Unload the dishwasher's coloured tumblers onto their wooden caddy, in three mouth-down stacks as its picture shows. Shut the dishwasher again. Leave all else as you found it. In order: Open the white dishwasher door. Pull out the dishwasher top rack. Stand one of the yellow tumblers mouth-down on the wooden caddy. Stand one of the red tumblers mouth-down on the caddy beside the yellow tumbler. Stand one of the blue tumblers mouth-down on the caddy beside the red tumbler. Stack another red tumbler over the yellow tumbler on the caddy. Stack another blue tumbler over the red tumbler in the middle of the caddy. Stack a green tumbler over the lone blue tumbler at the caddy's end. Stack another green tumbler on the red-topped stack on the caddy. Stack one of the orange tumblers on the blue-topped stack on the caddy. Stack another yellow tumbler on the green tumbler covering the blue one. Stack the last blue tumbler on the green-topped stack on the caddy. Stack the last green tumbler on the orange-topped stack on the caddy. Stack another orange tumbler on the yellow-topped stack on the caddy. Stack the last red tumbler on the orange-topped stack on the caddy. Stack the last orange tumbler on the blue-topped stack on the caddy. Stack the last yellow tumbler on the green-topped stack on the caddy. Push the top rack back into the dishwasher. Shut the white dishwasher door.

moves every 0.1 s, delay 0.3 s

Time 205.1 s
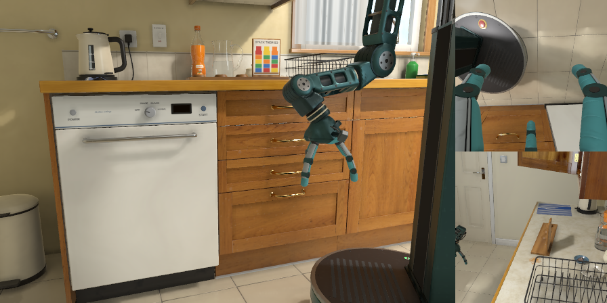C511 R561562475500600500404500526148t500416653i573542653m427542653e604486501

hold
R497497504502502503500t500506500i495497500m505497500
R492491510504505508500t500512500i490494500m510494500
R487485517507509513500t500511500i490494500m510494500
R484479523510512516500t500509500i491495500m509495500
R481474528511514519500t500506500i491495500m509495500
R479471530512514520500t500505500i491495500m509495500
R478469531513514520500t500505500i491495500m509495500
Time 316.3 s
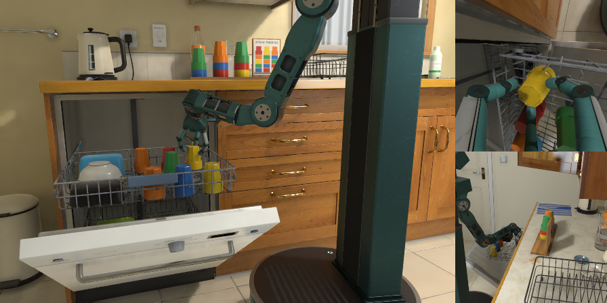C511 R465562582486592536482534408055t500466652i531518652m469518652e529522517

Rt500506498i493496498m508496498
R500501500t500510496i488493495m513493495
Rt500511496i486492495m515492495
hold
R500499500
R500493500
R500484500
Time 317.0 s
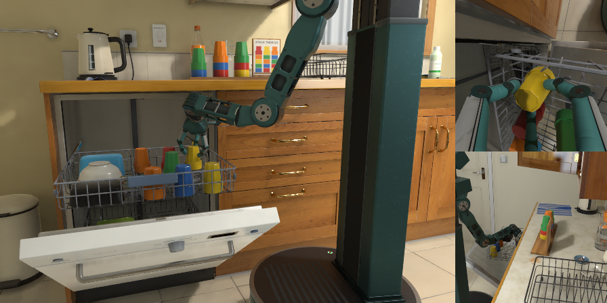C511 R465564582486592536482534408047t500470652i528516652m472516652e529522517

R500471500
R500463499
R502463491501500500500
R506466481503500501500
R510465469504500501500
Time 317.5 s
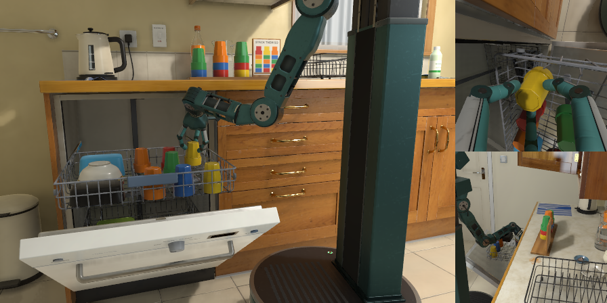C511 R465558582486592536482534408046t500470652i527516652m472516652e529522517

R512460461504500501500
R512454461503499501500
R511447467503498500500
R507441477502498499500
R503437486502497499500
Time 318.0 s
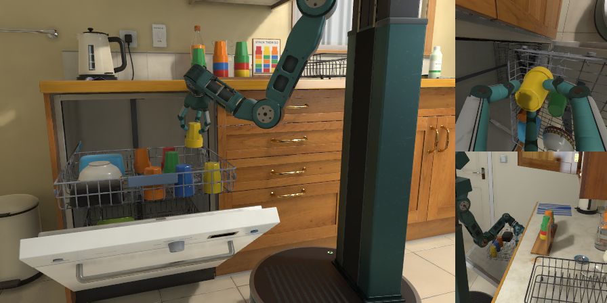C511 R468537570484590541482538409046t500470652i527516652m472516652e530523512

R501435493502497499500
R500433496503497499500
R500433499504496499500
R499435504505496499500
R498439513505497499500
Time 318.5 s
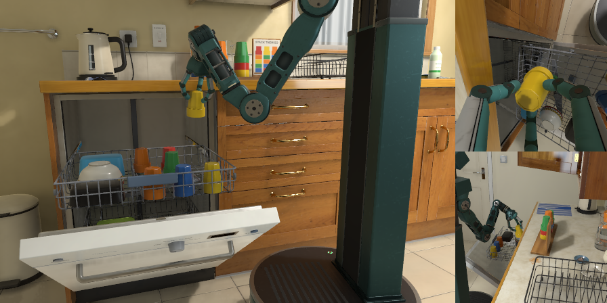C511 R471506559482588544486542411046t500470652i527516652m472516652e517517510

R496445524504497500500
R494451537503496501500
R493457546502496502500
R494459552501496502500t500509497i487494496m514492494
R495460554500495502500i487494496
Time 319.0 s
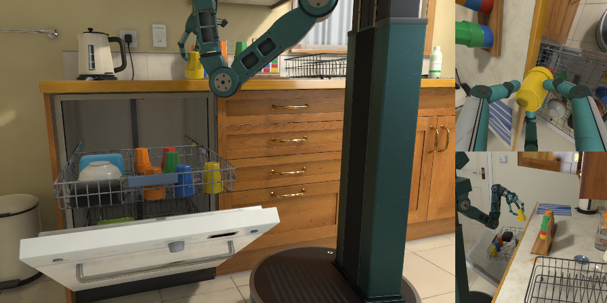C511 R470473564480585550492549413046t500470652i527516652m472516652e496497517

R498461553499494503500i487494496
R502461553499493503500i487494495
R506464555497492504500i487494495
R509467555495491504500i487494496
R511476552493491504500i487494496
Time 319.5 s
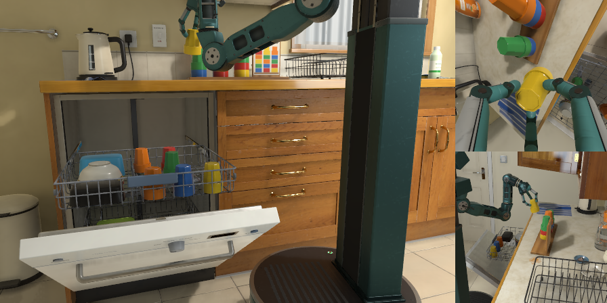C511 R468451590474584548498549413046t500470652i527516652m472516652e492476542

R509486546493492504500i487495496
R503503533494494503500i487494495
R498515519496497502500i487495495
R496515508498499501500i487495495
Ri487495496
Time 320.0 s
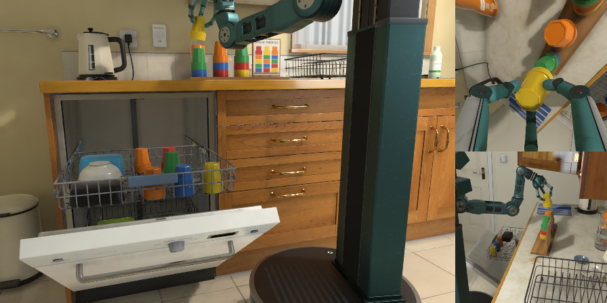C511 R473436617464586535509541409046t500470652i527516652m472516652e507457567

R500501500i487495496
Ri487495496
Ri487495495
Ri487495495
Ri487495496m514491495
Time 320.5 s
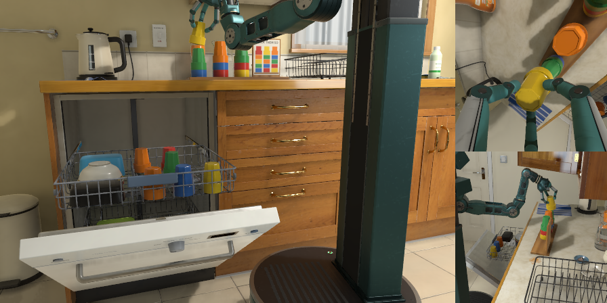C511 R472441622461587531511538408046t500470652i527516652m472516652e511459570

R500501500i487495496
Ri487495496
Ri487495495
Ri487495495
Ri487495495
R500501500499500498500i487495496
R500503500497499495500i487495496
R499508500497499492500i487495496
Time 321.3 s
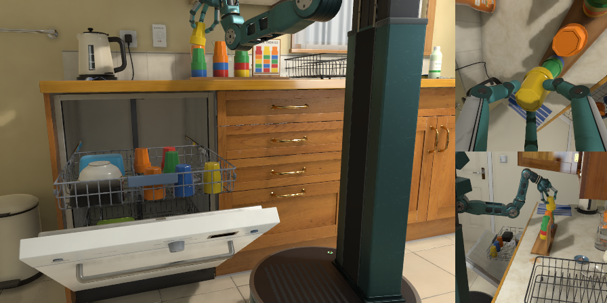C511 R472441623461587531511538408046t500470652i527516652m472516652e511459570

R497514501498500492500i487495495
R495520501498500492500i487495495
R494523500498500491500i487495495
R495524500499500492500i487495496
R497522500i487495496
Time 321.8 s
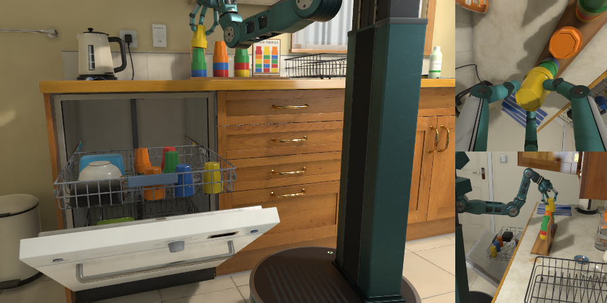C511 R472445623470591527515533407046t500470652i527516652m472516652e509458569

R499519500500500498500i487495496
R500513500i487495495m514491494
R500508500i487495495m514491494
Ri487496495m514491494
Ri487496496m514491495
